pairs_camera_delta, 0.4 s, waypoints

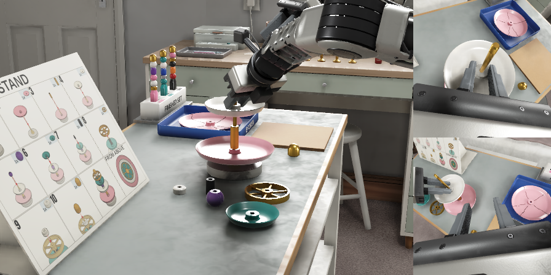R 149 -237 1489, -71 70 -8, -37 -27 89, 42. L 61 -75 1351, -37 42 83, 87 -15 47, 23. Base. Camera 484, 0 -96 -30

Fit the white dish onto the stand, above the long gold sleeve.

R: position x=+0 y=+0 z=+0 | L: position x=+0 y=+32 z=+10 rotation rx=+0.0 ry=-0.1 rz=+0.0 grip=-11 | base forward=+0 left=+0 turn_left=+0.0
